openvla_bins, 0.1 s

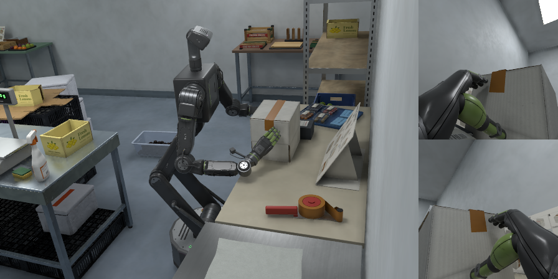R 297 -11 2069, 47 -35 81, 45 -69 -56, 96, tips 15 -12 123, 21 106 124, 4 107 125, -12 107 121, -28 104 102. L 421 -155 2349, -28 49 -82, -44 69 57, 96, tips 15 12 123, 21 -106 124, 4 -107 126, -12 -107 121, -28 -104 103. Base. Camera 1845, -9 -90 -42

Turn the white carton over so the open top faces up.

130 125 133 128 129 128 255 128 128 128 128 128 128 128 128 128 128 128 128 128 128 128 126 130 123 128 128 128 255 128 128 128 128 128 128 128 128 128 128 128 128 128 128 128 128 128 128
